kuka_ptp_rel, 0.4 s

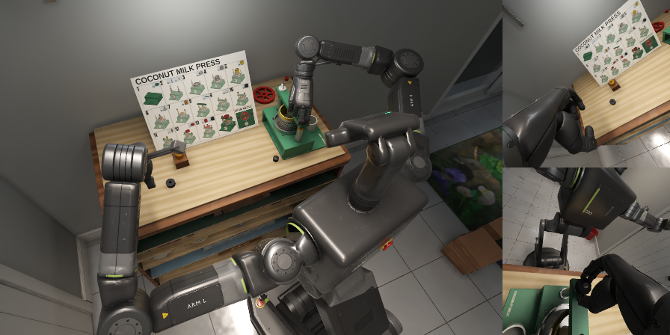R joints 111 44 -95 94 141 -96 -86, 377 -164 210, 0 -1 -100, -77 64 -1, 26, tips 14 26 124, 24 68 125, 6 66 125, -10 40 65, -21 39 58. L joints 116 80 -69 112 97 -95 24, 374 370 319, -1 0 -100, -98 18 1, 21, tips 17 -22 107, 17 -72 108, 6 -43 74, -10 -40 66, -22 -39 60. Torso joints 295. Base. Camera -113 398 977, 45 -32 -83, -57 -82 1

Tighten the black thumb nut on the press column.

R: PTP_REL {A1 6.53, A2 13.48, A3 -4.50, A4 16.02, A5 -10.62, A6 25.44, A7 41.73}
R: GRIP(10.6)
R: SET_thumb({thumb_x 0.9, thumb_y 2.9, thumb_z -1.2})
R: SET_index({index_x -0.4, index_y -1.8, index_z -1.0})
R: SET_middle({middle_x 0.0, middle_y -1.8, middle_z -0.7})
R: SET_ring({ring_x 0.1, ring_y -0.1, ring_z -2.6})
R: SET_little({little_x 0.4, little_y 0.3, little_z -1.5})
L: PTP_REL {A1 -0.19, A2 0.18, A3 -0.13, A4 0.09, A5 -0.06, A6 0.26, A7 -0.11}
L: GRIP(20.7)
SET_torso({t1 1.2})
